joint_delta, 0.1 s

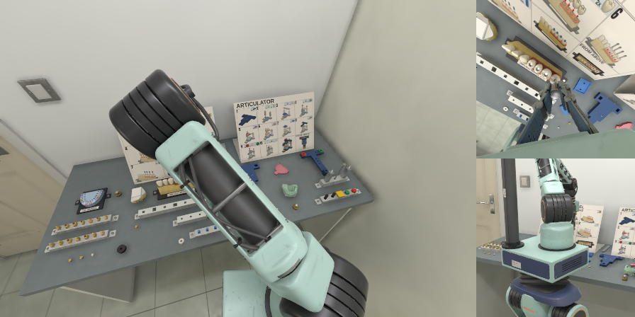R joints -55 50 -35 84 32 56 129, 510 311 139, 0 0 -100, 89 -45 0, 17. Torso joints 406. Base. Camera -1 133 741, 67 -2 -74, -3 -100 0

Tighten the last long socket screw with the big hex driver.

R523488539500463489353484 B500500500
